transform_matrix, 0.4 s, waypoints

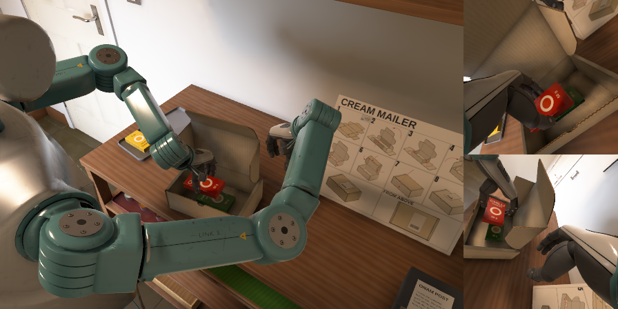R 576 -170 193, 0 0 -100, 27 96 0, 45, tips 15 17 124, 21 77 126, 4 77 125. L 431 -20 108, 0 0 -100, -94 -34 0, 54, tips 14 -13 125, 21 -81 125, 4 -82 125. Base. Camera 21 -595 847, 49 55 -68, 72 -69 -3
right matrix: -0.963 0.271 -0.001 0.576 0.271 0.963 0.001 -0.170 0.001 0.001 -1.000 0.193; gripper: 0.045; thumb: 0.015 0.017 0.124; index: 0.021 0.077 0.126; middle: 0.004 0.077 0.125
left matrix: 0.342 -0.940 -0.003 0.431 -0.940 -0.342 0.005 -0.020 -0.005 0.001 -1.000 0.108; gripper: 0.054; thumb: 0.014 -0.013 0.125; index: 0.021 -0.081 0.125; middle: 0.004 -0.082 0.125
base: 0.000 0.000 0.000

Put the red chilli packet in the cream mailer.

right matrix: -0.961 0.277 0.000 0.576 0.277 0.961 0.001 -0.170 0.000 0.001 -1.000 0.193; gripper: 0.044; index: 0.021 0.076 0.125; middle: 0.004 0.076 0.125
left matrix: 0.341 -0.940 0.002 0.458 -0.940 -0.341 0.001 -0.030 0.000 -0.002 -1.000 0.053; gripper: 0.039; thumb: 0.014 -0.021 0.124; index: 0.020 -0.076 0.124; middle: 0.004 -0.079 0.124
